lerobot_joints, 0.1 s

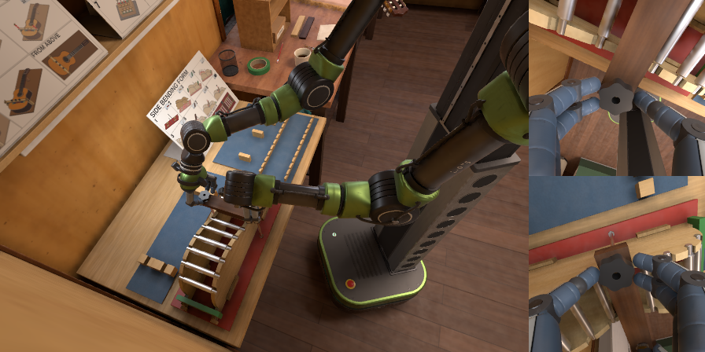R joints -13 30 62 22 -63 139, 670 -57 1019, -5 -5 -100, -67 -74 7, 34, tips 0 -26 145, 12 25 146, -12 25 146. L joints -16 14 86 37 -96 99, 521 34 1020, 1 6 -100, -21 -98 -6, 34, tips 0 27 145, 12 -25 146, -12 -25 145. Torso joints 841. Base. Camera 483 480 1846, -1 -56 -83, -98 17 -10
{"right_j1.pos": -12.6, "right_j2.pos": 29.9, "right_j3.pos": 61.8, "right_j4.pos": 22.5, "right_j5.pos": -62.6, "right_j6.pos": 139.4, "right_grip.pos": 27, "right_thumb_x.pos": 0.0, "right_thumb_y.pos": -26.4, "right_thumb_z.pos": 144.6, "right_index_x.pos": 11.5, "right_index_y.pos": 25.0, "right_index_z.pos": 146.2, "right_middle_x.pos": -11.5, "right_middle_y.pos": 25.0, "right_middle_z.pos": 146.2, "left_j1.pos": -16.2, "left_j2.pos": 13.7, "left_j3.pos": 86.0, "left_j4.pos": 36.6, "left_j5.pos": -95.6, "left_j6.pos": 99.2, "left_grip.pos": 27, "left_thumb_x.pos": 0.0, "left_thumb_y.pos": 26.6, "left_thumb_z.pos": 144.7, "left_index_x.pos": 11.5, "left_index_y.pos": -25.1, "left_index_z.pos": 146.3, "left_middle_x.pos": -11.5, "left_middle_y.pos": -24.6, "left_middle_z.pos": 145.3, "t1.pos": 840.7, "forward.pos": 0.0, "left.pos": 0.0, "turn_left.pos": 0.0}

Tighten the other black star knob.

{"right_j1.pos": -10.4, "right_j2.pos": 36.5, "right_j3.pos": 50.6, "right_j4.pos": 36.2, "right_j5.pos": -78.8, "right_j6.pos": 100.4, "right_grip.pos": 28, "right_thumb_x.pos": 0.0, "right_thumb_y.pos": -27.2, "right_thumb_z.pos": 144.6, "right_index_x.pos": 11.5, "right_index_y.pos": 24.9, "right_index_z.pos": 146.2, "right_middle_x.pos": -11.5, "right_middle_y.pos": 25.4, "right_middle_z.pos": 146.2, "left_j1.pos": -18.0, "left_j2.pos": 8.2, "left_j3.pos": 93.2, "left_j4.pos": 26.8, "left_j5.pos": -75.7, "left_j6.pos": 132.8, "left_grip.pos": 29, "left_thumb_x.pos": 0.0, "left_thumb_y.pos": 26.3, "left_thumb_z.pos": 144.6, "left_index_x.pos": 11.5, "left_index_y.pos": -25.2, "left_index_z.pos": 146.3, "left_middle_x.pos": -11.5, "left_middle_y.pos": -26.2, "left_middle_z.pos": 146.3, "t1.pos": 840.8, "forward.pos": 0.0, "left.pos": 0.0, "turn_left.pos": 0.0}
